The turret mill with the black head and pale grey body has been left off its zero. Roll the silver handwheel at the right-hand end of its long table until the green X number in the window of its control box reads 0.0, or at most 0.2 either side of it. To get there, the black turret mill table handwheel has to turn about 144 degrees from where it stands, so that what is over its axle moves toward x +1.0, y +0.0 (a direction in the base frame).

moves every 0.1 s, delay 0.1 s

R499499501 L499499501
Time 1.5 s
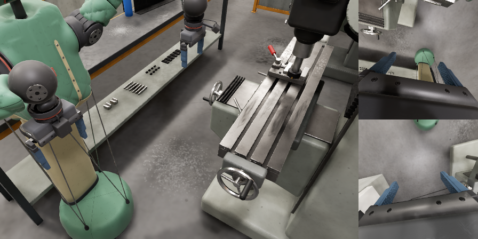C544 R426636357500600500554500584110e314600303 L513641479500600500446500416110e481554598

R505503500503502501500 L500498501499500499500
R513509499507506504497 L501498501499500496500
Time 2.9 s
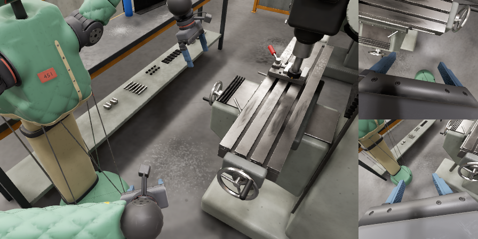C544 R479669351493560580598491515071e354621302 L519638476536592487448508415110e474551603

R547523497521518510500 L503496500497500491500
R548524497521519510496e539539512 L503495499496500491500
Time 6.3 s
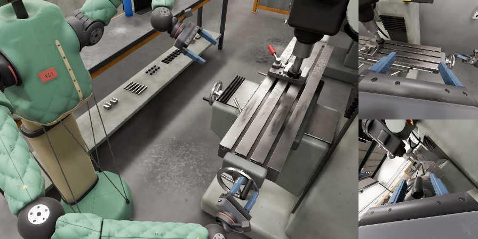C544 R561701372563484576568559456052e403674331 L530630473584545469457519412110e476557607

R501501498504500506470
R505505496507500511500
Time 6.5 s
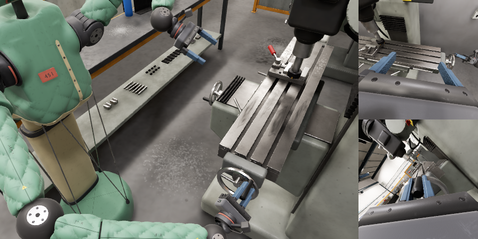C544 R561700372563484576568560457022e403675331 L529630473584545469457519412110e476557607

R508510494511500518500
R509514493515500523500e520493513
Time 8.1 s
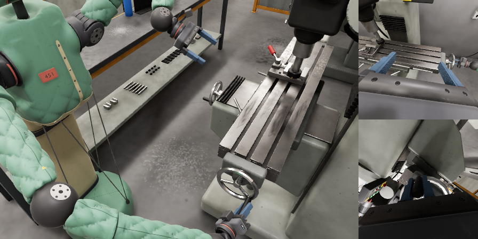C544 R563731370565513575443574537022e415661336 L529630473584545469457519412110e476557607

R482509511517500526500
R481507512516500525500
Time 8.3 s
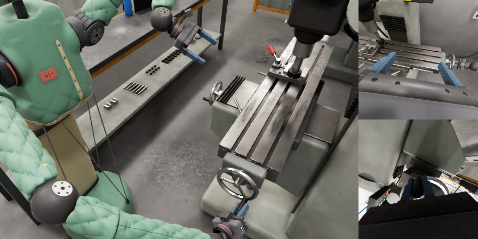C544 R560734372562516577430556545022e415659337 L529630473584545469457519412110e476557607

R481504512516500525500
R481502512516500524500e505502506
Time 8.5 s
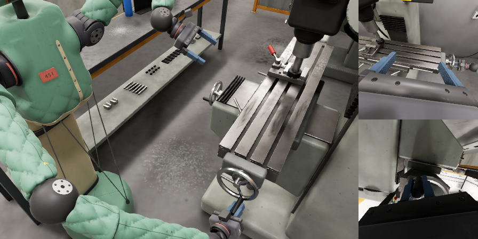C544 R557736374559518579421536550022e416657336 L529630473584545469457520412110e476557607

R484500510513500520500e503507505
R487498508509500515500e506505506
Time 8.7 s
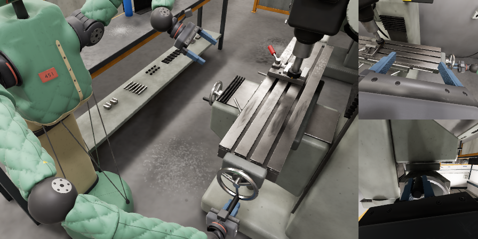C544 R553737376555519581417514553022e415655336 L529630473584545469457520412110e476557607

R491497505505500508500
hold
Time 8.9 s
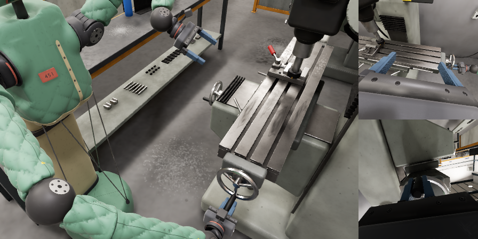C544 R550737378553519583416499554022e415655335 L529630473584545469457519412110e476557607

R498497501
hold
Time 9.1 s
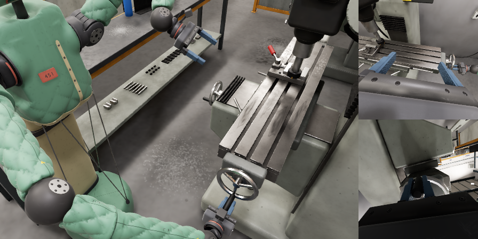C544 R550737378552519583416497554022e415655335 L529630473584545469457519412110e476557607

R498497501500500499528
hold
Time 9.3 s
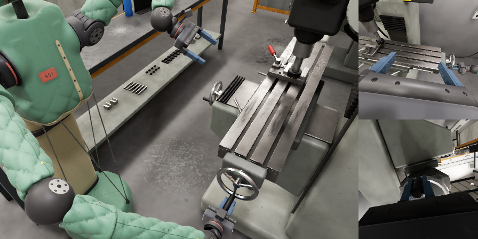C544 R550737378552519583416497554022e415655335 L529630473584545469457519412110e476557607

R498498501499500500500
hold
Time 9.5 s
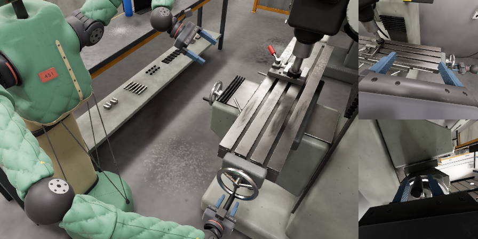C544 R550737379552519583416497554050e415655335 L529630473584545469457519412110e476557607

R498499498500500500533
R494499491
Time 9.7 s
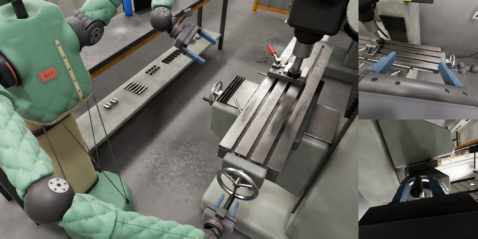C544 R550737379552520583416497554060e415654335 L529630473584545469457519412110e476557607

R488499482500500500539
R479499471
